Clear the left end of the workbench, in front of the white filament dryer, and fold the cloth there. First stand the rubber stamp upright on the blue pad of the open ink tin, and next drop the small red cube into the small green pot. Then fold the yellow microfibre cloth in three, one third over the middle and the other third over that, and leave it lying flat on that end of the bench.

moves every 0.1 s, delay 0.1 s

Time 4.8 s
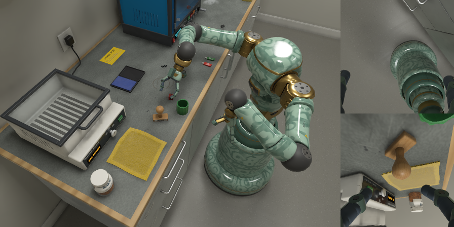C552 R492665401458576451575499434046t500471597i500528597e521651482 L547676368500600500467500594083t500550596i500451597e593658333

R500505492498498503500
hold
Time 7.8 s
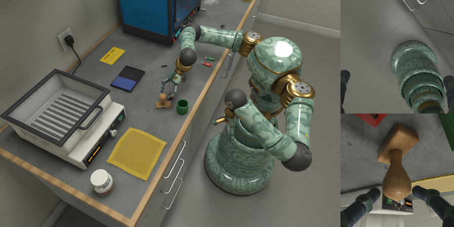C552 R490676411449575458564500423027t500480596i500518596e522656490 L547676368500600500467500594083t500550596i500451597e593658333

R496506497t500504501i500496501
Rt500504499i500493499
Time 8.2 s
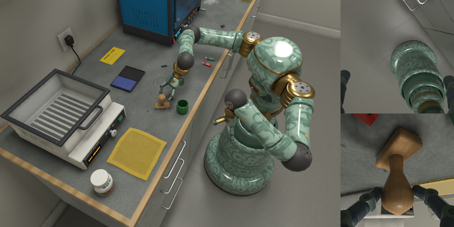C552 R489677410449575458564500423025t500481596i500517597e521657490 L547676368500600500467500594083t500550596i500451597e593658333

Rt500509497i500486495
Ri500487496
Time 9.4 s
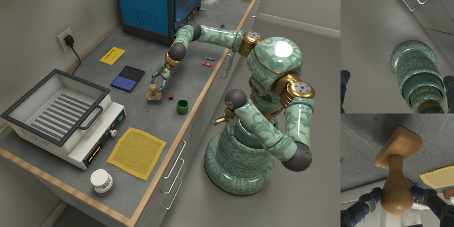C552 R475669420444574464553500415024t500481596i500517596e522654492 L547676368500600500467500594083t500550596i500451597e593658333

R459495530500511500500
R459495530500512500500e498495492
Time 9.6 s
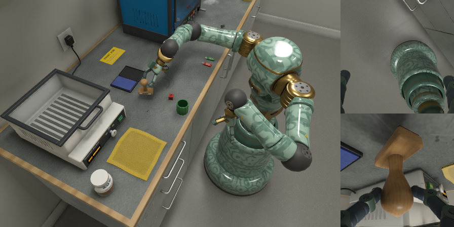C552 R466669426440574469546500411024t500481596i500517596e522654492 L547676368500600500467500594083t500550596i500451597e593658333

R461496529500512500500e499494491
R464497526500510501500
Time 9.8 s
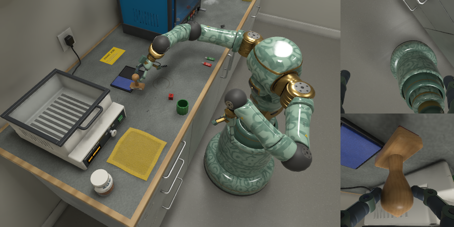C552 R457668433438574474538500407024t500481596i500517596e522652491 L547676368500600500467500594083t500550596i500451597e593658333

R468500524500508500500
R476502518500506500500
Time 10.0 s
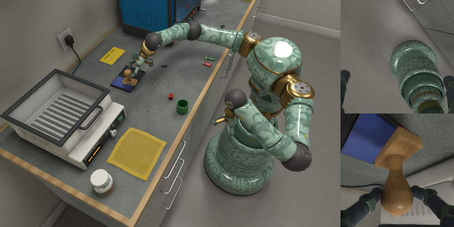C552 R449668438436574479531500405024t500481596i500517596e521652488 L547676368500600500467500594083t500550596i500451597e593659333

R484504513500504500500
R493503507
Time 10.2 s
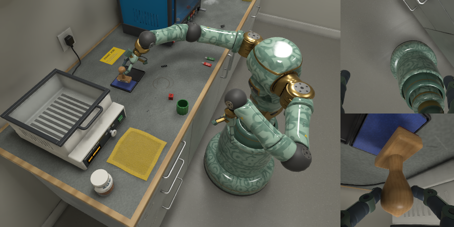C552 R444669442436574481527500404024t500481596i500517596e521652486 L547676368500600500467500594083t500550596i500451597e593659333

R499501503
hold
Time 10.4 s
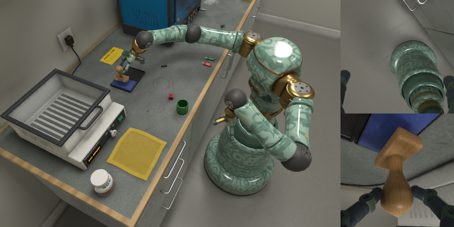C552 R442669443436574482527500404024t500481596i500517596e521653485 L547676368500600500467500594083t500550596i500451597e593659333

R502499500
hold
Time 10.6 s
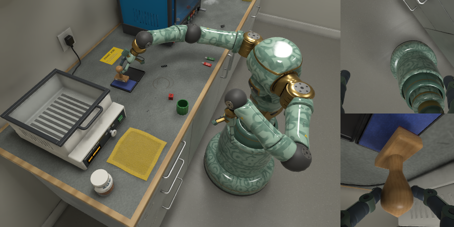C552 R442669443436574482527500404024t500481596i500517596e521653485 L547676368500600500467500594083t500550596i500451597e593659333

hold
R502499500
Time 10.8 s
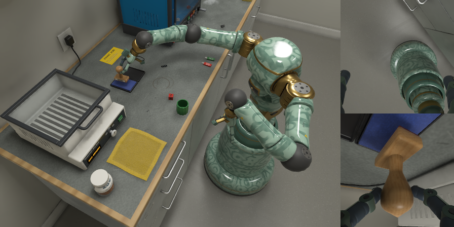C552 R442669443436574482527500404024t500481596i500517596e521653485 L547676368500600500467500594083t500550596i500451597e593659333

hold
R502500500
hold
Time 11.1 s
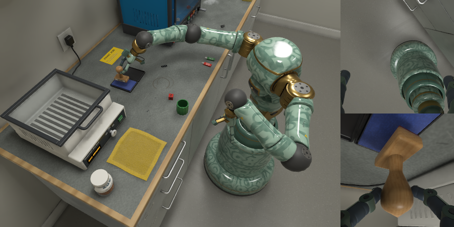C552 R442669443436574482527500404024t500481596i500517596e521653485 L547676368500600500467500594083t500550596i500451597e593659333

hold
hold
R502504500
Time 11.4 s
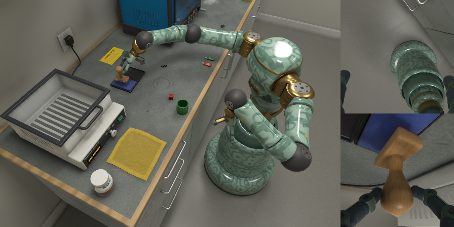C552 R442670443436574482527500404024t500481596i500517596e521653485 L547676368500600500467500594083t500550596i500451597e593659333

R502510500
R502511501
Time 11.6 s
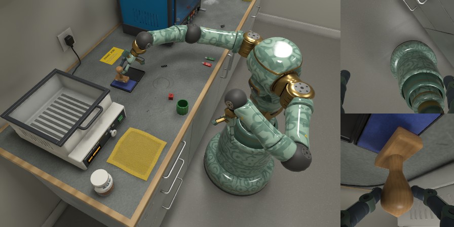C552 R442671443436575482527500404024t500481596i500517596e521654486 L547676368500600500467500594083t500550596i500451597e593659333

R502509501t500506498i500490497
R502506501t500502499i500497499
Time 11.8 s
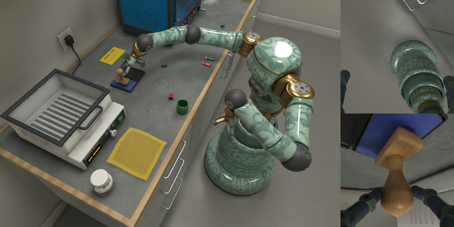C552 R443674443436574482527500404024t500481596i500517596e521655487 L547676368500600500467500594083t500550596i500451597e593659333

R501503501t500499500i500501500
Rt500497500i500503500
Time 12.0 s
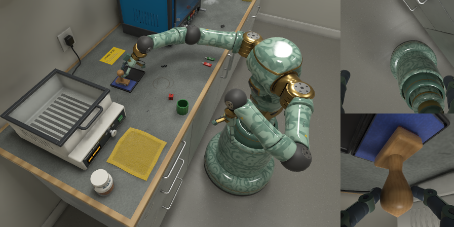C552 R443675443436574482527500404026t500480596i500517596e521656487 L547676368500600500467500594083t500550596i500451597e593659333

Rt500495500i500505500
Rt500493500i500508500
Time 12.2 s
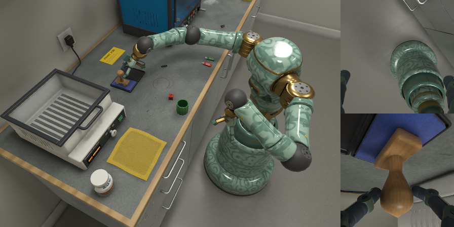C552 R442675443436574482527500404029t500479596i500519597e521656487 L547676368500600500467500594083t500550596i500451597e593659333

Rt500495500
hold
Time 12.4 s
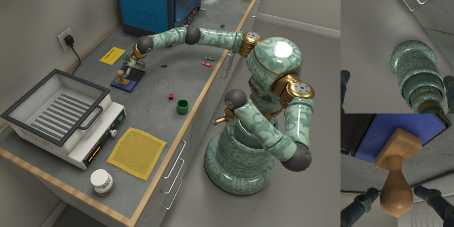C552 R442675443436574482527500404038t500475596i500523597e521656487 L547676368500600500467500594083t500550596i500451597e593659333

R502498501t500498500i500504500
R506490502
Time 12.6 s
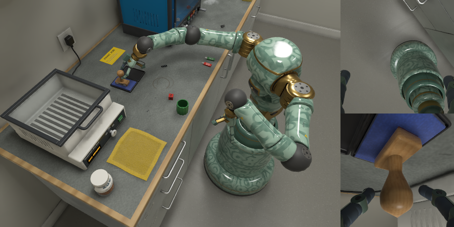C552 R442675443436574482527500404042t500473596i500526597e521655487 L547676368500600500467500594083t500550596i500451597e593659333

R510480502t500505500i500495500
R514473501500501499500t500507500i500490499
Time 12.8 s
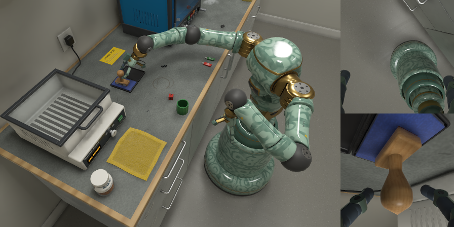C552 R444672443436574482527500404044t500472596i500527597e521654488 L547676368500600500467500594083t500550596i500451597e593659333

R519470500501502497500t500504500i500496500
R527472494501504492500t500507499i500491498
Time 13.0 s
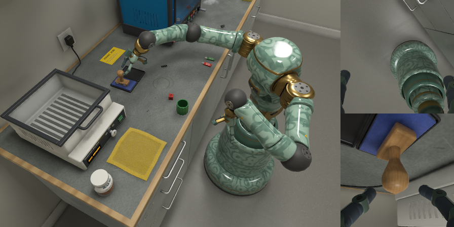C552 R447666443436575483526500403033t500477596i500521596e522651489 L547676368500600500467500594083t500550596i500451597e593659333

R535478486501506488500t500500501i500501500
R541487481501507486500t500499500
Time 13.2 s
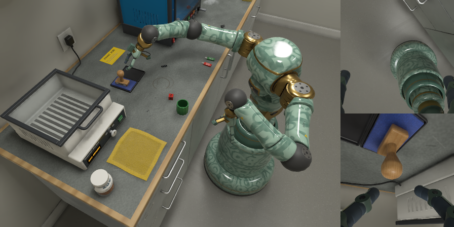C552 R453661441442580485522498402028t500480596i500519596e522647487 L547676368500600500467500594083t500550596i500451597e593659333

R544495480501508485500e501490489
R545499481501508485500t500499500i500502501e501491490
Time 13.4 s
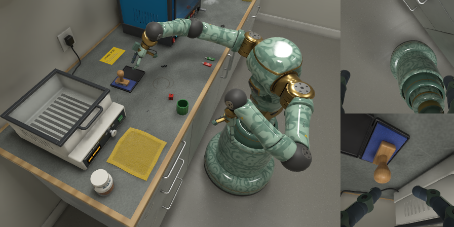C552 R462659437450586489517497401031t500478596i500520596e523645485 L547676368500600500467500594083t500550596i500451597e593658333

R546499481501507485500e500494488
R545501480501507485500e500496486
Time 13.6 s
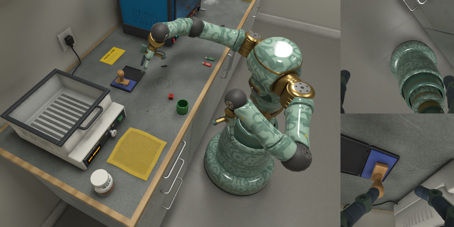C552 R472659432459591493510497401033t500478596i500522597e523643483 L547676368500600500467500594083t500550596i500451597e593658333

R543503481501507485500e501494487
R536508485501507486500e501495490
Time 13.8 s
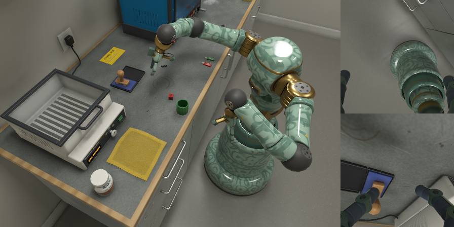C552 R482659428470595495505497400033t500478596i500522597e523642481 L547676368500600500467500594083t500550596i500451597e593658333

R528515488501506488500e500499492
R520522491500505489500e499503495
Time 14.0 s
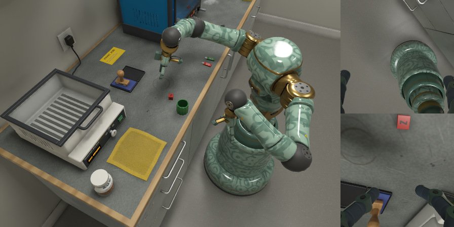C552 R489662425479598498499497400033t500478596i500522597e523641479 L547676368500600500467500594083t500550596i500451597e593658333

R514526494500505490500e498509498
R510528497501504492500e496513496
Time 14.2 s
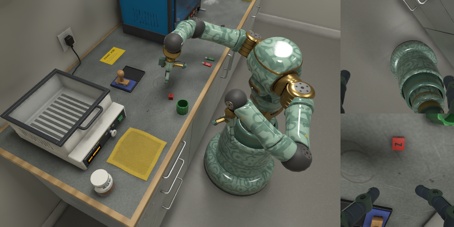C552 R493667423487599498495498400033t500478596i500522597e523643479 L547676368500600500467500594083t500550596i500451597e593658333

R508529498501504492500e496516497
R507525499500503493500e497513499
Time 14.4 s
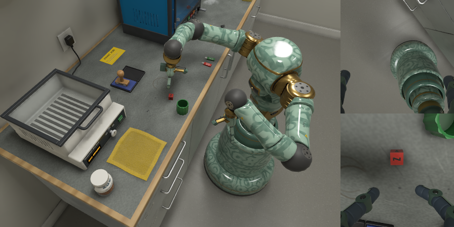C552 R495673422493600500492499400033t500478596i500522597e522646479 L547676368500600500467500594083t500550596i500451597e593658333

R505518499500502495500e498510498
R503510500
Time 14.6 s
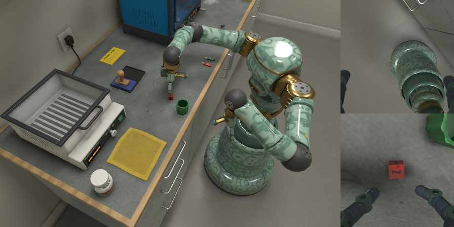C552 R497679421498600500490500401033t500478596i500522597e521648479 L547676368500600500467500594083t500550596i500451597e593658333

R502503500500501499500
R501499501
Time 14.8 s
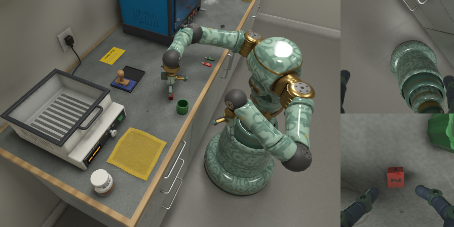C552 R497680421500600500489500401033t500478596i500522597e521649479 L547676368500600500467500594083t500550596i500451597e593658333

hold
hold
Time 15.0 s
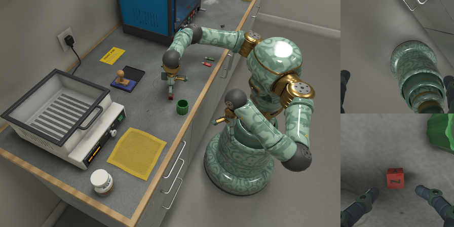C552 R497680421500600500489500401033t500478596i500522597e521649479 L547676368500600500467500594083t500550596i500451597e593658333

hold
hold
R500500502
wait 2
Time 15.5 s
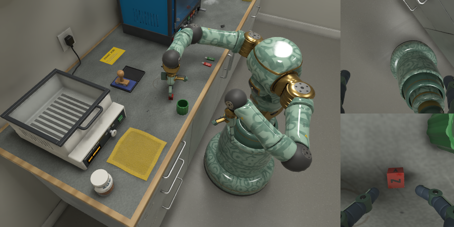C552 R497680421500600500489500401033t500478596i500522597e521649479 L547676368500600500467500594083t500550596i500451597e593658333

R501499501
hold
R501504501t500503499i500495499
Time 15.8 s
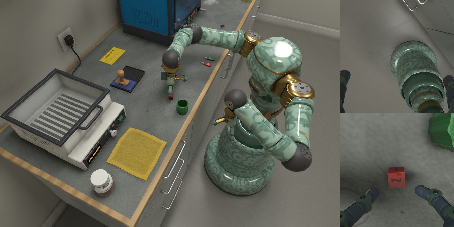C552 R497680421500600500489500401033t500478596i500522597e521649479 L547676368500600500467500594083t500550596i500451597e593658333

R501512501t500508498i500488497
R501517501t500505500i500495500
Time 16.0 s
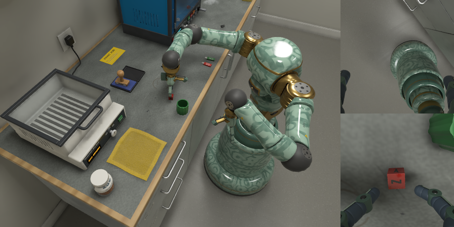C552 R497683421500600500489500401026t500481596i500518596e521650479 L547676368500600500467500594083t500550596i500451597e593658333

R502517501t500504501i500497501
R502513502t500503501i500498501
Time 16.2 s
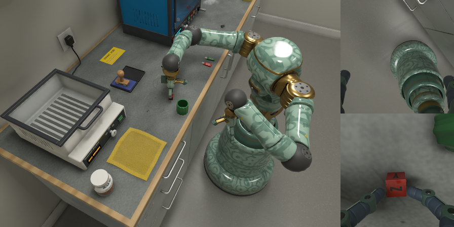C552 R497687421500600500489500401020t500484596i500515596e521652480 L547676368500600500467500594083t500550596i500451597e593658333

R501506501t500504500i500496500
Rt500505500i500495500
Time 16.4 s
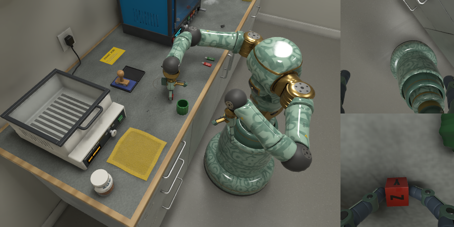C552 R497689422500600500489500401018t500485596i500514597e520653480 L547676368500600500467500594083t500550596i500451597e593658333

R501499501t500504498i500494498
Rt500512495i500483492
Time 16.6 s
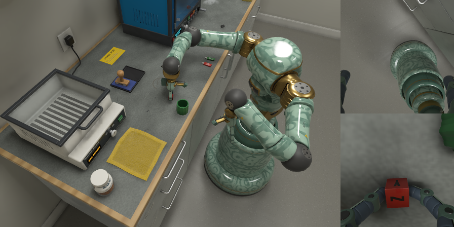C552 R497689421500600500489500401017t500486597i500514597e520653480 L547676368500600500467500594083t500550596i500451597e593658333

R501494500t500518490i500473484
R503484498t500520490i500472483
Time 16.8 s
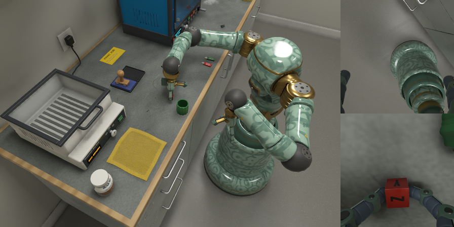C552 R497688421500600500489500401015t500487596i500513596e520653480 L547676368500600500467500594083t500550596i500451597e593658333

R508477491
R515474481
